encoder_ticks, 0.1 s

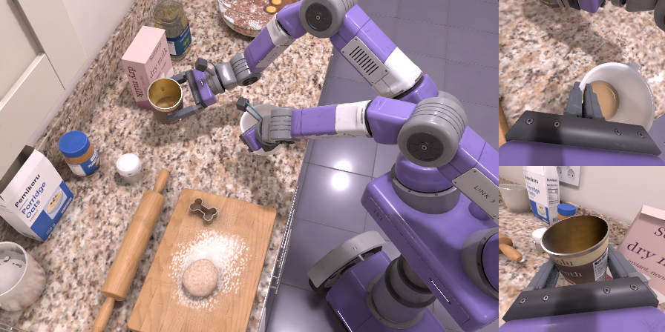R joints 62 36 1 94 117 47 4, 461 -640 113, 92 -25 -30, -15 -94 32, 83. L joints -71 80 -20 63 49 27 130, 319 -461 72, 10 -60 -79, -97 -22 4, 9. Torso joints 285. Camera 638 152 967, -26 -49 -83, -87 48 -1
2750,2462,2054,3120,3379,2579,2094,83,1241,2955,1818,2767,2608,2354,3529,9,285

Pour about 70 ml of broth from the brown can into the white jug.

2725,2532,2081,3011,3354,2519,2234,73,1243,2954,1819,2767,2609,2355,3529,0,285
